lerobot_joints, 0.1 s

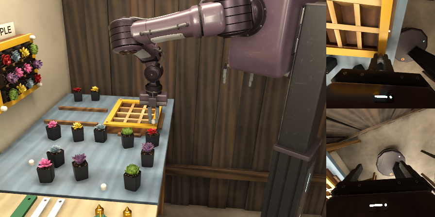R joints -29 6 10 141 24 -114 41, 277 -304 972, 0 0 -100, -93 -36 0, 110. L joints 76 33 -105 96 -68 -14 -84, 432 129 874, 0 0 -100, -82 -57 0, 17. Torso joints 831. Base. Camera -311 974 1411, 58 -71 -40, -77 -64 2
{"right_j1.pos": -29.3, "right_j2.pos": 5.9, "right_j3.pos": 9.8, "right_j4.pos": 140.8, "right_j5.pos": 24.3, "right_j6.pos": -114.1, "right_j7.pos": 40.7, "right_grip.pos": 100, "left_j1.pos": 76.1, "left_j2.pos": 33.1, "left_j3.pos": -105.0, "left_j4.pos": 95.5, "left_j5.pos": -68.4, "left_j6.pos": -13.7, "left_j7.pos": -83.8, "left_grip.pos": 15, "t1.pos": 830.6, "forward.pos": 0.0, "left.pos": 0.0, "turn_left.pos": 0.0}

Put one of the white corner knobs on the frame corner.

{"right_j1.pos": -29.3, "right_j2.pos": 5.9, "right_j3.pos": 9.8, "right_j4.pos": 140.8, "right_j5.pos": 24.3, "right_j6.pos": -114.1, "right_j7.pos": 40.7, "right_grip.pos": 100, "left_j1.pos": 75.1, "left_j2.pos": 32.5, "left_j3.pos": -105.5, "left_j4.pos": 94.3, "left_j5.pos": -67.3, "left_j6.pos": -14.2, "left_j7.pos": -84.6, "left_grip.pos": 0, "t1.pos": 830.6, "forward.pos": 0.1, "left.pos": 0.1, "turn_left.pos": 0.0}
